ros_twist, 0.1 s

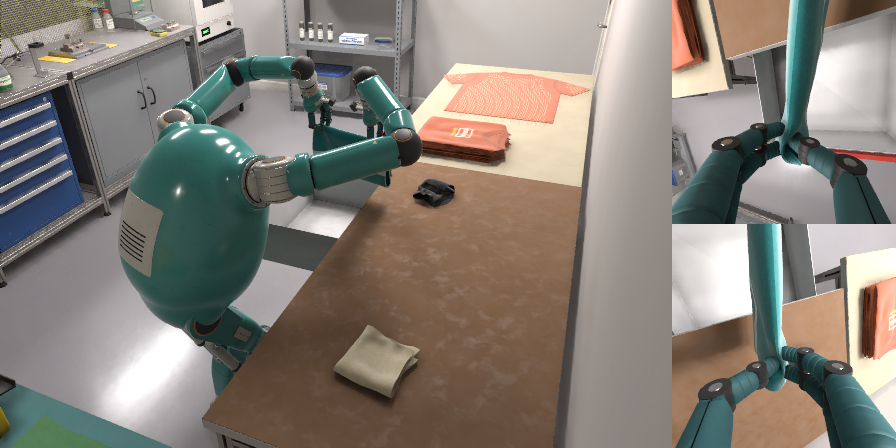R 555 -161 1040, 36 6 -93, 92 16 37, 1, tips 0 -14 144, 12 3 145, -12 5 145. L 516 59 1041, 37 6 -93, -91 -17 -38, 2, tips 0 12 144, 12 -7 146, -12 -7 145. Base. Camera -670 -1204 1738, 59 61 -53, 70 -71 -3

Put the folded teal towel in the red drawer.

right_twist: {linear: {x: 0.000, y: 0.000, z: 0.000}, angular: {x: 0.00, y: 0.00, z: 0.00}}
right_gripper: {position: 0.000}
right_thumb: {thumb_x: 0.000, thumb_y: 0.000, thumb_z: 0.000}
right_index: {index_x: 0.000, index_y: 0.000, index_z: 0.000}
right_middle: {middle_x: 0.000, middle_y: 0.000, middle_z: 0.000}
left_twist: {linear: {x: 0.000, y: 0.000, z: 0.000}, angular: {x: 0.00, y: 0.00, z: 0.00}}
left_gripper: {position: 0.000}
left_thumb: {thumb_x: 0.000, thumb_y: 0.000, thumb_z: 0.000}
left_index: {index_x: 0.000, index_y: 0.000, index_z: 0.000}
left_middle: {middle_x: 0.000, middle_y: 0.000, middle_z: 0.000}
cmd_vel: {linear: {x: -0.001, y: -0.002}, angular: {z: 0.43}}
